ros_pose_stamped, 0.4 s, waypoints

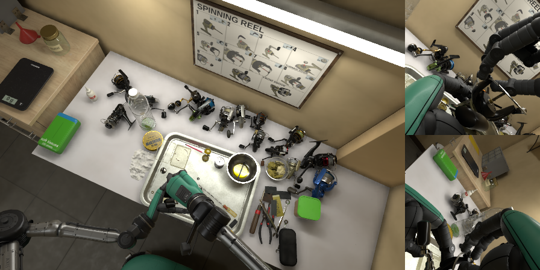R 520 35 237, 42 14 -90, 16 96 22, 8, tips 16 35 124, 25 59 125, 6 59 125, -10 41 59, -22 40 53. L 501 11 175, 50 -85 -16, -87 -50 -2, 84, tips 15 6 125, 23 -91 126, 6 -97 126, -10 -43 56, -22 -42 51. Base. Camera 399 -78 1039, 34 12 -93, 35 -94 0
right_pose: {position: {x: 0.5203, y: 0.0349, z: 0.2374}, orientation: {x: 0.101, y: 0.969, z: 0.091, w: 0.205}}
right_gripper: {position: 0.0084}
right_thumb: {thumb_x: 0.0156, thumb_y: 0.0353, thumb_z: 0.1240}
right_index: {index_x: 0.0251, index_y: 0.0588, index_z: 0.1254}
right_middle: {middle_x: 0.0060, middle_y: 0.0586, middle_z: 0.1254}
right_ring: {ring_x: -0.0101, ring_y: 0.0413, ring_z: 0.0586}
right_little: {little_x: -0.0216, little_y: 0.0402, little_z: 0.0529}
left_pose: {position: {x: 0.5014, y: 0.0114, z: 0.1745}, orientation: {x: 0.655, y: -0.385, z: 0.566, w: 0.319}}
left_gripper: {position: 0.0845}
left_thumb: {thumb_x: 0.0148, thumb_y: 0.0055, thumb_z: 0.1249}
left_index: {index_x: 0.0234, index_y: -0.0910, index_z: 0.1260}
left_middle: {middle_x: 0.0056, middle_y: -0.0970, middle_z: 0.1262}
left_ring: {ring_x: -0.0102, ring_y: -0.0427, ring_z: 0.0559}
left_little: {little_x: -0.0221, little_y: -0.0420, little_z: 0.0507}
base: {forward: 0.0000, left: 0.0000, turn_left: 0.000}

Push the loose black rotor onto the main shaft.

right_pose: {position: {x: 0.5095, y: 0.0326, z: 0.2608}, orientation: {x: 0.101, y: 0.969, z: 0.091, w: 0.204}}
right_gripper: {position: 0.0095}
right_thumb: {thumb_x: 0.0156, thumb_y: 0.0343, thumb_z: 0.1240}
right_index: {index_x: 0.0241, index_y: 0.0588, index_z: 0.1254}
right_middle: {middle_x: 0.0059, middle_y: 0.0589, middle_z: 0.1254}
right_ring: {ring_x: -0.0101, ring_y: 0.0388, ring_z: 0.0625}
right_little: {little_x: -0.0212, little_y: 0.0392, little_z: 0.0583}
left_pose: {position: {x: 0.5013, y: 0.0115, z: 0.1748}, orientation: {x: 0.656, y: -0.385, z: 0.566, w: 0.319}}
left_gripper: {position: 0.0693}
left_thumb: {thumb_x: 0.0167, thumb_y: -0.0275, thumb_z: 0.1269}
left_index: {index_x: 0.0232, index_y: -0.0746, index_z: 0.1260}
left_middle: {middle_x: 0.0063, middle_y: -0.0809, middle_z: 0.1257}
left_ring: {ring_x: -0.0106, ring_y: -0.0422, ring_z: 0.0557}
left_little: {little_x: -0.0217, little_y: -0.0420, little_z: 0.0506}
